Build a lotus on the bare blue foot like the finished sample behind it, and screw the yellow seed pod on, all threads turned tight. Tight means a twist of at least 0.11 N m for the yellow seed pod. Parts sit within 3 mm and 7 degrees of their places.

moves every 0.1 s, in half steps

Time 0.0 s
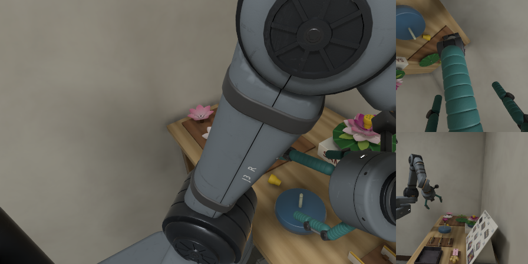C539 R529602337466557575412509453128e517516298

hold
B500503500
B500510500
B500521500
B500532500
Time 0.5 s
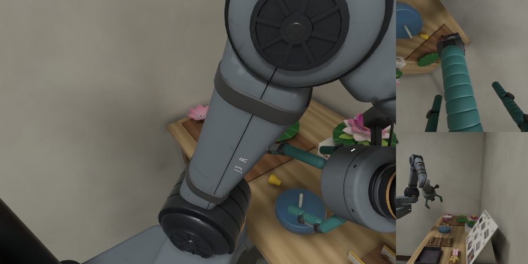C539 R527602342466557575412509454128e515517302

B500541500
B500549499
B500556499
B500562500
B500566500
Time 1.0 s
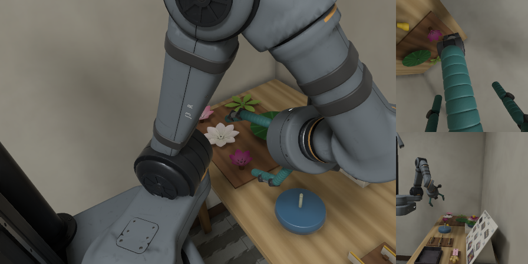C539 R513602368466557575412509454128e503516326

B500568500
B499568499
B499567499
B500565500
B500560500
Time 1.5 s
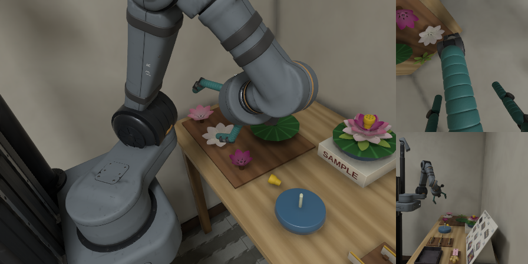C539 R497602400466557575412509454128e486516358

B500554500
B500546499
B500538500
B500528500
B500518500
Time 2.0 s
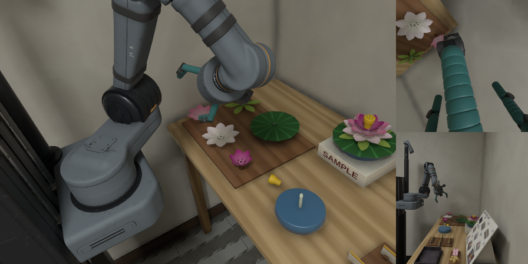C539 R487602418466557575412509454128e475516379

B500508500
hold
hold
hold
hold
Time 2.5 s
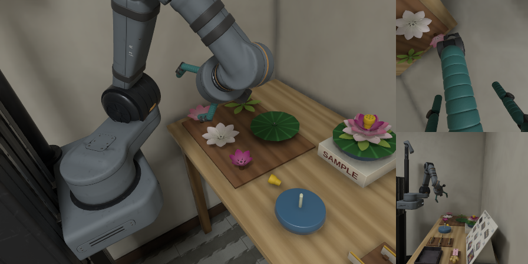C539 R487602419466557575412509454128e474516380

R514512510498498496460
R532524523494496492460
R547538535486492484460
R559550541480490478460
R567556545476488472460
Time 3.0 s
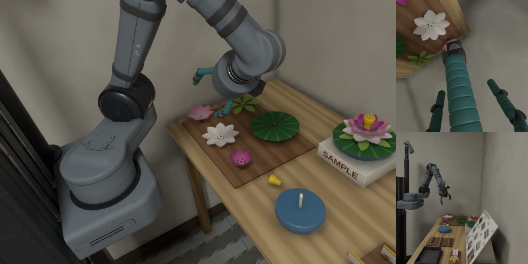C539 R498611427469569566417513446105e478519385

R575558549474486470460
R577558551474484470460
R577558551475482468460
R577558549472482470460
R575558549472482470467
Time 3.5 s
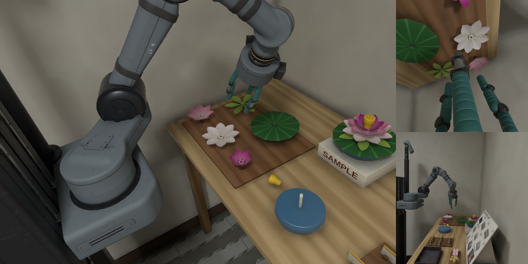C539 R518627440479589541432517429060e485525400

R577560551472480472500
R577560549470478474500
R573564545470478476500
R569572541472480476500
R559576535472480478500
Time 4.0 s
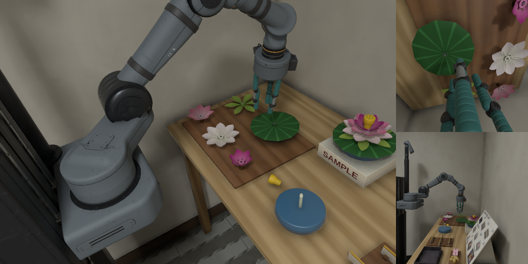C539 R537645452492599513451507413040e496540418

R548574529474482482500
R534562521482486486500
R522546510490490490500
R512524502496496494500
R506508502
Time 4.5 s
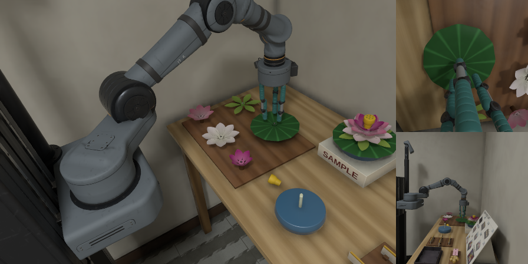C539 R543657456499600500460500408040e500553428

R502500500500500498500
R500500500
R500502500
R504510494
R506518490
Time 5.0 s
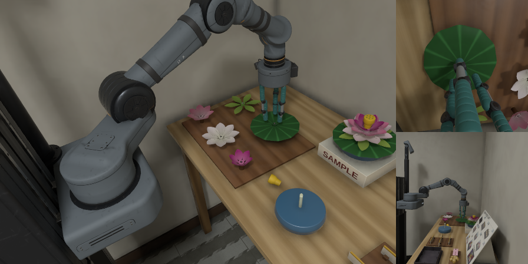C539 R544658455500600500460500408040e501553428

R506528492
R504532496
R502528498
R500518500
hold
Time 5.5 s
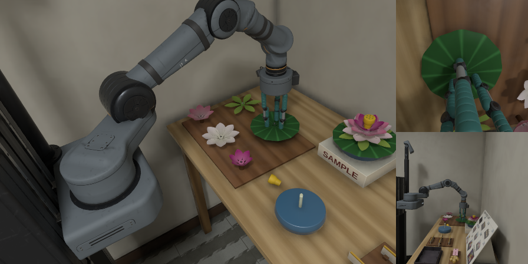C539 R544664454500600500460500408040e503557428

R498506500
hold
R498506500500500500490
R498506500500500500490
R498506500498500502490
R500506502498500502476
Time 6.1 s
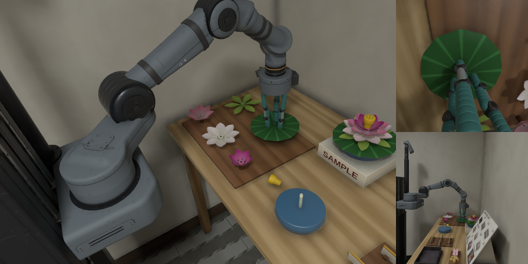C539 R544664454500600500460500408031e502557429

R500506500500500500500
hold
R500504500
hold
R500502500
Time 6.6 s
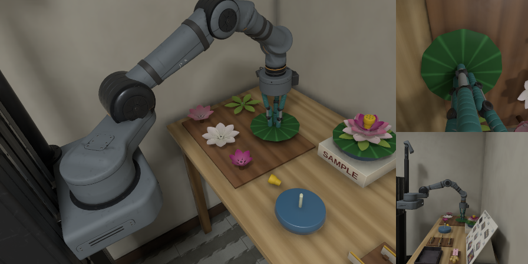C539 R544664454500600500460500409017e502557429

R500496500500500500496
R500488500
R500478500e492492498
R500472500
R500458498
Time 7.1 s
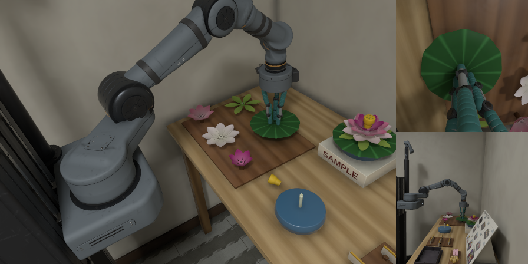C539 R544660454500600500460500409016e501555428

R500446490
R499442462
R499446432
R499460408
R500478396
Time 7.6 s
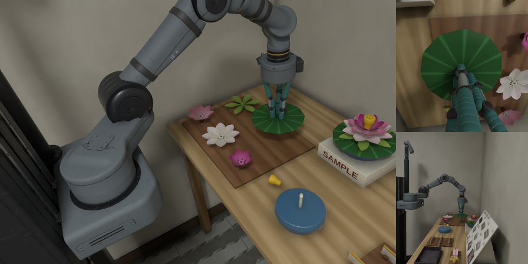C539 R544647441501600501460501409016e498542419

R500492390
R500496388
R498496386
R498496386
R500498388
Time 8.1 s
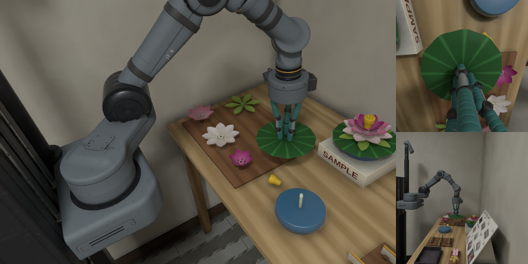C539 R544645411501600500460501408016e498534403

R500498388e503490442
R500496386
R498496388
R500498390
R502500398
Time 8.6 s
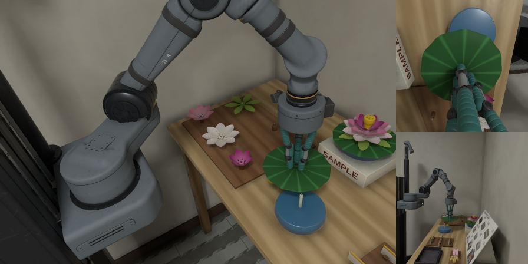C539 R543644381501600500460500409016e499531386

R499508416
R499514436
R501522464
R500522486
R500514498
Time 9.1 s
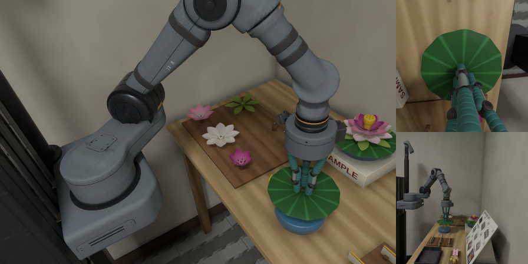C539 R543648366500600500460500409016e502533377

hold
hold
hold
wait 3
R498502498
R494506496
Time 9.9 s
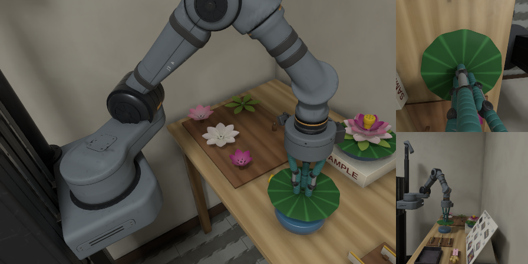C539 R543649367500600500460500409016e502533377

R496506496
R498504498
R500502500
hold
hold
R500504500
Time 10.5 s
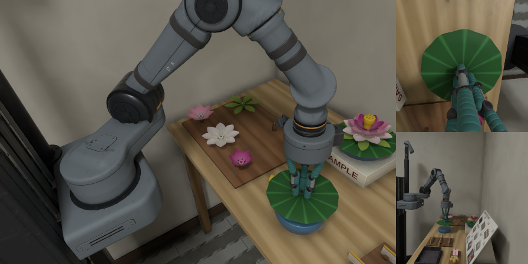C539 R542650366500600500460500409016e502533377

R500506500
R500508500502500500500
R500508500
R500510500
R500510500
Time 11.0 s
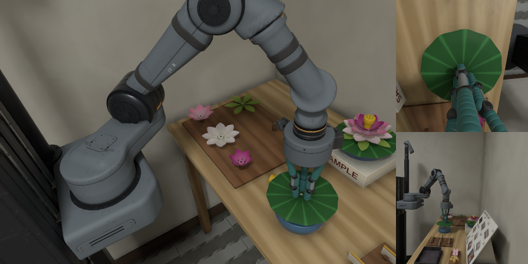C539 R542652366500600500460500409016e504534376

R500508500
hold
hold
hold
R500514500
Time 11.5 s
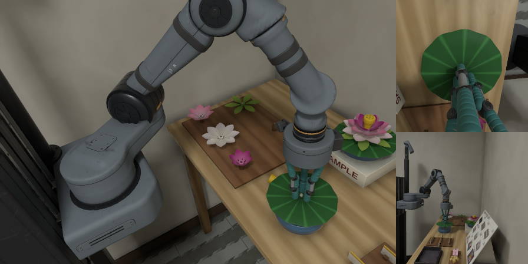C539 R542653366500600500460500409016e504535376

R502530500
R502538500
R500538500
R500532500
R500524500
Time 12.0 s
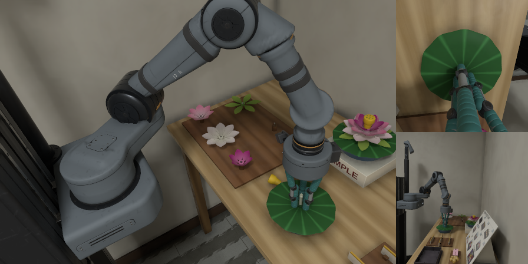C539 R542663366500600500460500409016e508541375

R500512500
hold
hold
R500506500500500502510
hold
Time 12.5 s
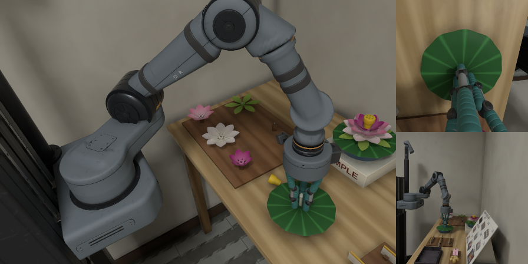C539 R542663366500600500460500408017e509541375

hold
hold
hold
hold
R500494500
R500472500
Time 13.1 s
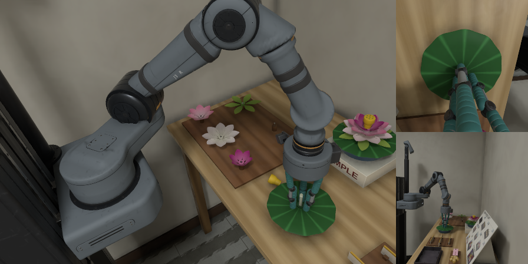C539 R542663366500600500460500408026e509541375

R498444504
R496420508
R493426534506498498513
R489452572514494496500
R482478604524490494500e464486529
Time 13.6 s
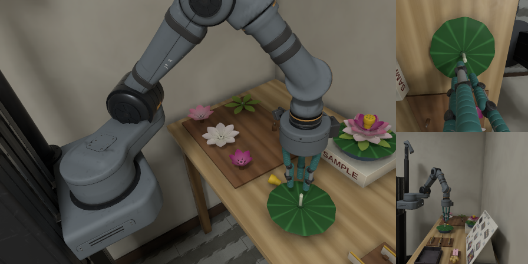C539 R541647374502600505461505408030e499530380

R480490618534484491500
R480496620538478487500
R484498618538476485500
R484498620538474483500
R482498622538474479500
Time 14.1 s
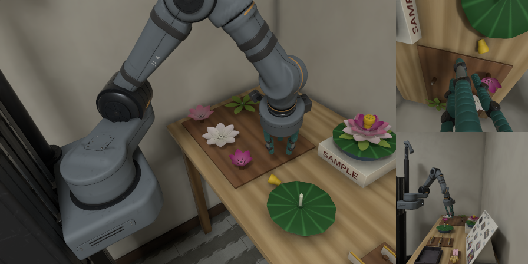C539 R536645405509593536482537409040e493531385

R482498618536476477500
R480500618532476477500
R482502618522476478500
R480506616508478480500
R478510614492478486500
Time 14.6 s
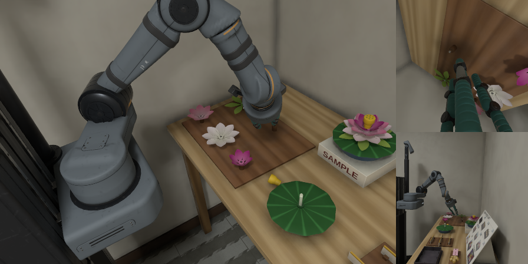C539 R531646437515580558511557419040e487537395

R476514612476476490500
R476516608464476493500e474496604
R478518606460476495500e478502606
R480516602462478497500e492512602
R480516600464478499500e502526600
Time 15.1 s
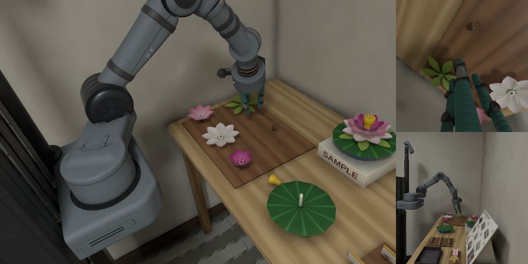C539 R526650466508594534534530411040e483538421

R483518594464478501500
R483520588464480503500
R485518582466484503500
R487514570474488504500
R489510554482492502500
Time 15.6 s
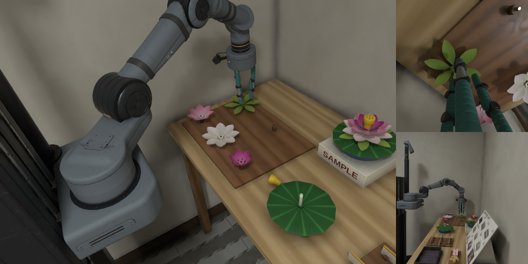C539 R522655489500600504548503412040e486556445

R493506532492496502500
hold
hold
hold
R502510502
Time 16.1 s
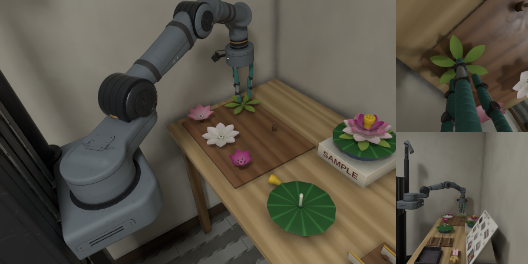C539 R521655493499600500549500413040e487563448

R502520502500500498500
R502530502
R502534502
R502530502
R500520500
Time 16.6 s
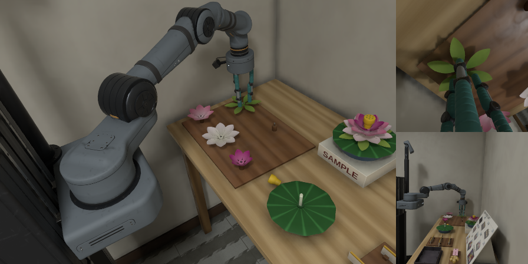C539 R521663493500600500549500413040e488568449

R500510500
R500506500500500500490
R500504500500500500490
R500504500500500500490
R500502500500500500479
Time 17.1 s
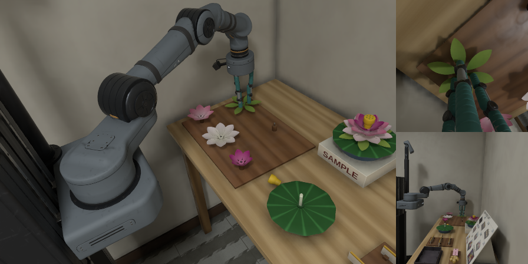C539 R521664493500600500549500413030e488568449

hold
R500502500
hold
hold
R500500500
R500492500
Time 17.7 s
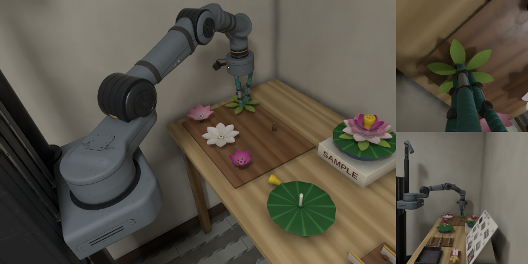C539 R521664493500600500549500413017e488568449

R500484500
R500476500
R500470500
R500454494
R502442482
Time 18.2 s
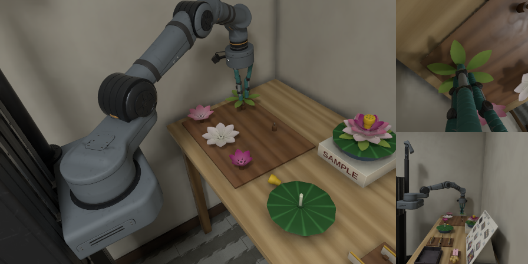C539 R521655492501600501549500413016e487563448

R509440452
R513450424
R518468402
R518484390e501442444
R518494388
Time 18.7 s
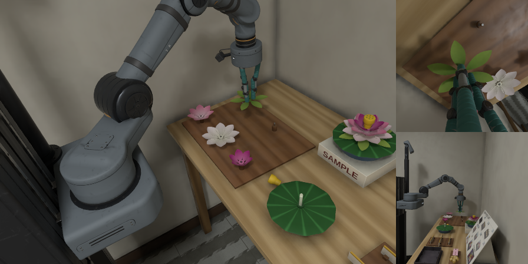C539 R525645469501600501549501413016e486544435

R518496386498500502500
R520498386
R522500386
R522500386
R520498386
